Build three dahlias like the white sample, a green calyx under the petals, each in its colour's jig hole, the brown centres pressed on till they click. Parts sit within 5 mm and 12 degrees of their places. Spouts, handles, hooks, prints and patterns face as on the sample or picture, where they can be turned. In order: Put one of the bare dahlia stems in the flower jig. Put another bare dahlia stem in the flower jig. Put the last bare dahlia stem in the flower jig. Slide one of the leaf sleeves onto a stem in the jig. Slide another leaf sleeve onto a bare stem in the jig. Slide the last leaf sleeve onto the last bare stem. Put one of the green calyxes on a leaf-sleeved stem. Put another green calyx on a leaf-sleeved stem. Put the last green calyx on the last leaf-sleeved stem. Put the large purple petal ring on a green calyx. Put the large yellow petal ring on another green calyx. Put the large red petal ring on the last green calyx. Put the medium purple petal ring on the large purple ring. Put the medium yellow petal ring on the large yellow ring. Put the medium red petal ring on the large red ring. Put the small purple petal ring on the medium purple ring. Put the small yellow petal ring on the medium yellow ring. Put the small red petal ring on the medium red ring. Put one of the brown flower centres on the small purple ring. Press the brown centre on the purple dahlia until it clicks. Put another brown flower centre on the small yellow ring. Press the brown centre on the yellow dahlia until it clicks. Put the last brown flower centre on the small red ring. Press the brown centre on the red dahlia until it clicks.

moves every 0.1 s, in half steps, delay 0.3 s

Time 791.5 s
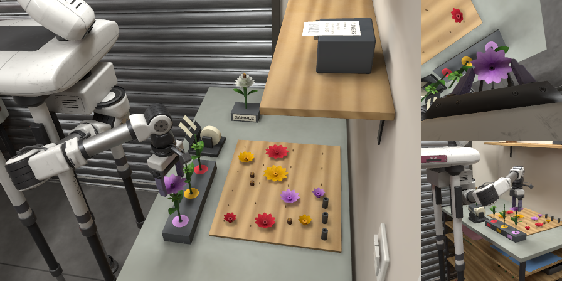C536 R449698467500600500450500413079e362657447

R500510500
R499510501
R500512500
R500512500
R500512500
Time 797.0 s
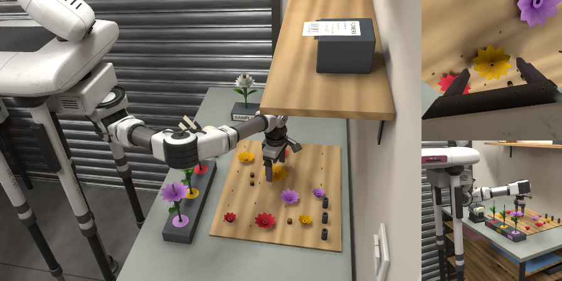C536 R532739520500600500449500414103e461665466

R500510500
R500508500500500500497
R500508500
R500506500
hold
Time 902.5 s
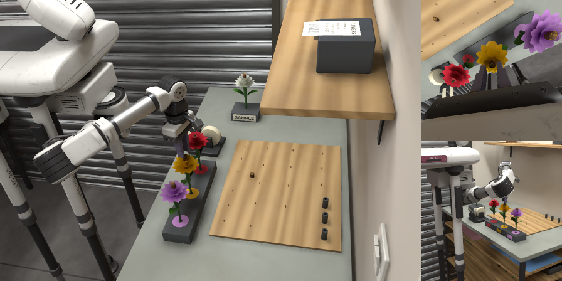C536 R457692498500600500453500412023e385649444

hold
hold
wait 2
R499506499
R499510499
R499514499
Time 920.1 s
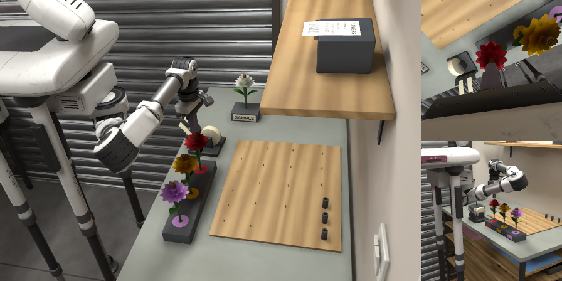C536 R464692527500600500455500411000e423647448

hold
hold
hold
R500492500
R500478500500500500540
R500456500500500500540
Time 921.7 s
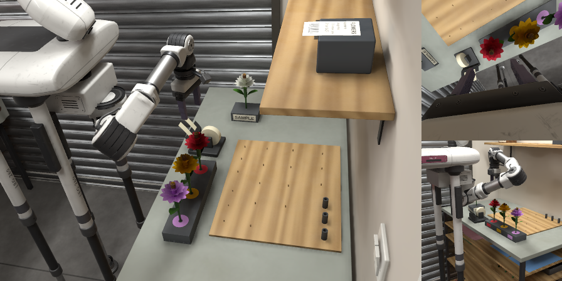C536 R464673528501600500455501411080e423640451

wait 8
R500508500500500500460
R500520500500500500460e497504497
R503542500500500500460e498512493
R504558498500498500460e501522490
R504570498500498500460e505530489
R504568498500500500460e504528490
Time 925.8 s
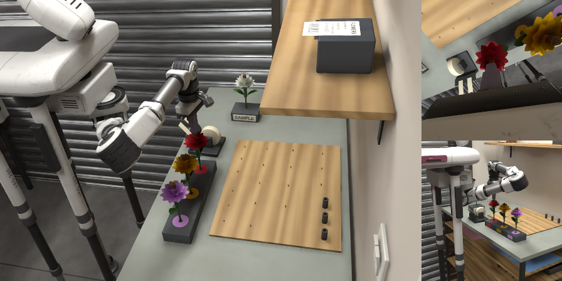C536 R464694529501600500455500410000e424647448

R500496500
R500494500
R500492500
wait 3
R500490500
R500478500500500500540
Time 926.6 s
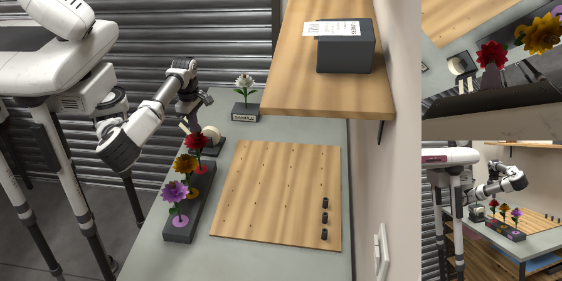C536 R464693529500600500456500410000e424647448

R500456500500500500540
R500438500500500500540
R501428501500500500540
R500430503500500500540e496468513
R499448501500500500540e495474511
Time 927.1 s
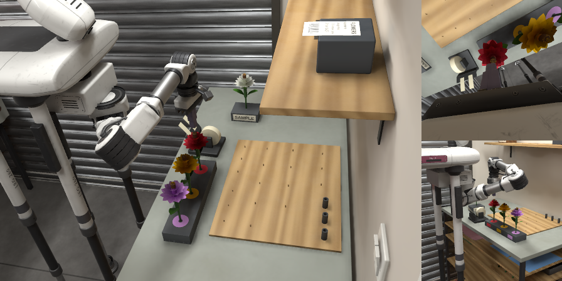C536 R464685529501600500456500410000e424644449

R500466500500500500540e496482507
R500484500500500500540
R500494500500500500528
hold
hold
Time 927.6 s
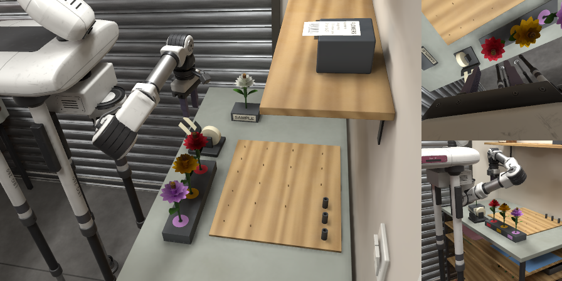C536 R464673529501600500456501410066e423639451

hold
hold
hold
hold
hold
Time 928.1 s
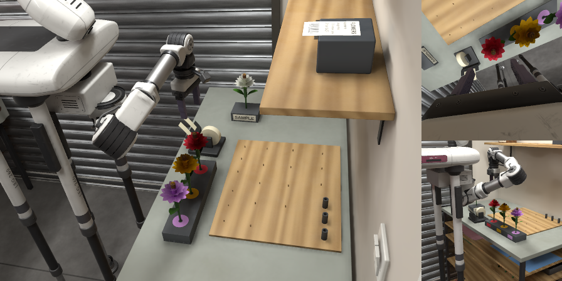C536 R464673529501600500456500410080e423639451

hold
hold
hold
hold
hold
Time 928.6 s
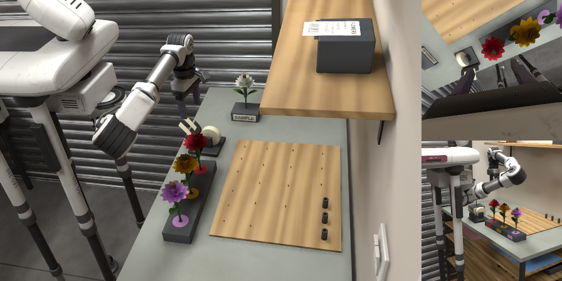C536 R464673529501600500456500410080e423639451

done
